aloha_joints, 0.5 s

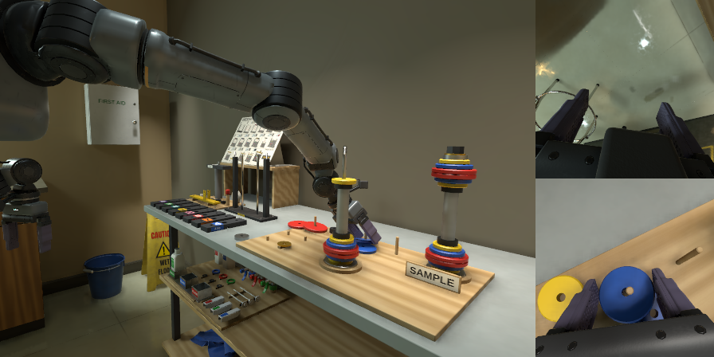R joints 66 64 -94 50 -46 -27 -46, 495 -773 38, 15 -60 -78, -87 -46 19, 71. L joints -21 7 -18 131 -1 -109 20, 278 160 22, 0 0 -100, 0 -100 0, 94. Torso joints 484. Base. Camera -391 -611 309, 98 15 -12, 16 -99 1
[-0.367, 0.121, -0.318, 2.294, -0.015, -1.909, 0.354, 1.00, 1.158, 1.111, -1.632, 0.873, -0.812, -0.473, -0.807, 0.75, 0.484, 0.000, 0.000, 0.000]

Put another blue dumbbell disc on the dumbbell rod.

[-0.365, 0.121, -0.321, 2.292, -0.015, -1.908, 0.356, 1.00, 1.192, 1.142, -1.620, 0.916, -0.851, -0.493, -0.811, 0.65, 0.484, 0.000, 0.000, 0.000]
